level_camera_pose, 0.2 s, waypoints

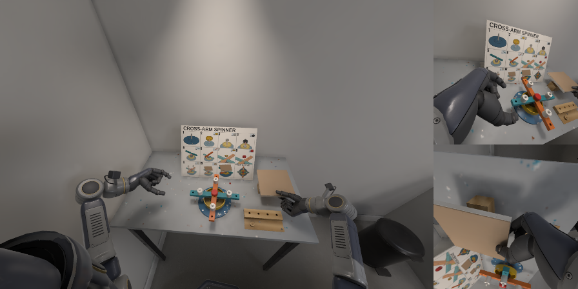R 292 633 364, -77 18 62, 16 98 -9, 2, tips 20 33 124, 23 55 126, 6 45 63, -10 42 57, -22 41 51. L -214 516 348, 80 59 -5, -7 0 -100, 41, tips 15 -8 125, 15 -85 126, 6 -43 74, -10 -41 66, -21 -39 60. Base. Camera 709, 0 65 76, 100 0 0
R573658341423518562516598491002t500500500i500500500m500500500r500500500l500500500 L446629337580559495493500400041t500500500i500500500m500500500r500500500l500500500 B500500500

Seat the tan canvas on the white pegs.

R570651335422517560517598494000t500519493i497481491r499501499
